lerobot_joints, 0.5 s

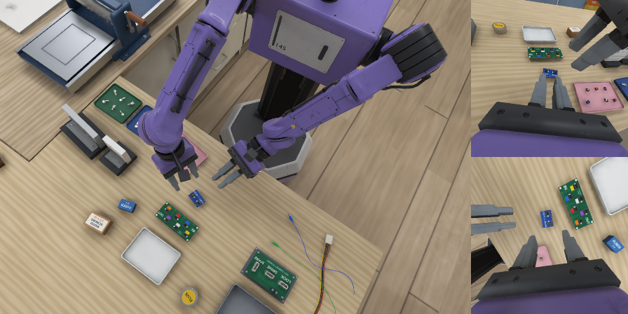R joints 138 -17 -7 78 59 -66 118, 614 -117 92, 14 29 -95, 91 -42 0, 50. L joints 140 -4 31 113 5 35 145, 569 -33 74, 75 -41 -52, -46 -89 3, 17. Torso joints 685. Camera 802 54 889, -36 -9 -93, -45 89 9
{"right_j1.pos": 137.8, "right_j2.pos": -16.7, "right_j3.pos": -7.1, "right_j4.pos": 78.4, "right_j5.pos": 58.6, "right_j6.pos": -65.5, "right_j7.pos": 117.8, "right_grip.pos": 53, "left_j1.pos": 139.8, "left_j2.pos": -3.7, "left_j3.pos": 31.3, "left_j4.pos": 112.6, "left_j5.pos": 5.5, "left_j6.pos": 35.0, "left_j7.pos": 144.9, "left_grip.pos": 18, "t1.pos": 684.6}

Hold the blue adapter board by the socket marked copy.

{"right_j1.pos": 135.2, "right_j2.pos": -16.4, "right_j3.pos": -5.1, "right_j4.pos": 75.7, "right_j5.pos": 52.9, "right_j6.pos": -64.0, "right_j7.pos": 121.7, "right_grip.pos": 53, "left_j1.pos": 137.7, "left_j2.pos": -6.9, "left_j3.pos": 31.2, "left_j4.pos": 109.5, "left_j5.pos": 11.9, "left_j6.pos": 35.8, "left_j7.pos": 140.7, "left_grip.pos": 18, "t1.pos": 684.3}
